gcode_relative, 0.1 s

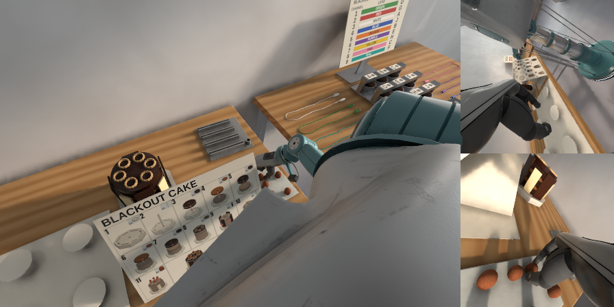R 290 -478 878, 0 0 -100, 93 36 0, 9, tips 15 30 125, 15 64 126, 7 44 74. L 289 502 1122, 48 -10 -87, 17 98 -2, 24, tips 15 -20 124, 15 -74 126, 7 -43 74. Base. Head -48 52. Camera 66 -56 1608, 41 -46 -79, -74 -67 0

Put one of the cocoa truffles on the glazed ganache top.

T1 G91 G1 X0.0 Y0.0 Z0.0 A0.0 B0.0 C0.0 S0.0
T1 M100 (thumb) 0.0 3.6 -1.0
T1 M100 (index) 0.5 -3.6 -1.0
T1 M100 (middle) 0.0 0.0 -1.5
